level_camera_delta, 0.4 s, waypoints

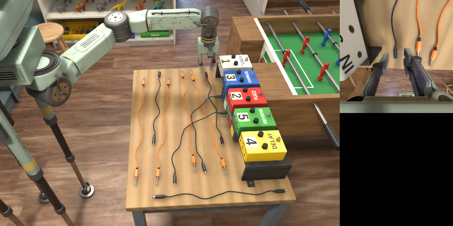R 164 784 1019, 4 100 5, -100 5 -5, 36. Base. Camera 843, 0 73 68, 100 0 0

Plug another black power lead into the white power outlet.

R504509499501501500500 B500500500
